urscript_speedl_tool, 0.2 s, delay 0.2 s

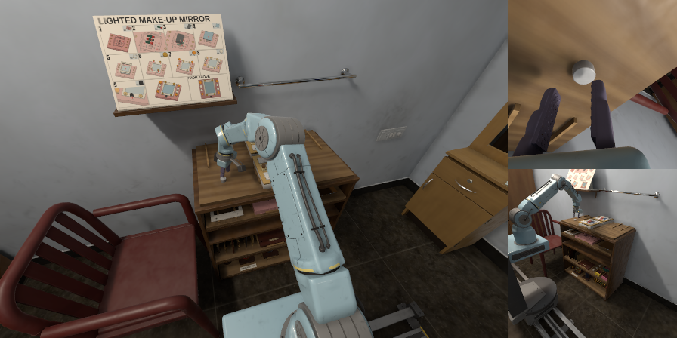R -135 589 639, -18 98 -6, -39 -13 -91, 35. Base. Head -14 41. Camera 1436, 0 66 75, 100 0 0

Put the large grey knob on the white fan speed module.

speedl(in_tool([0.001, 0.008, 0.009, 0.16, 0.34, -1.14]), a=5)
rq_move(130)
set_base([0.000, 0.000, 0.00])
set_head([0.00, 0.00])
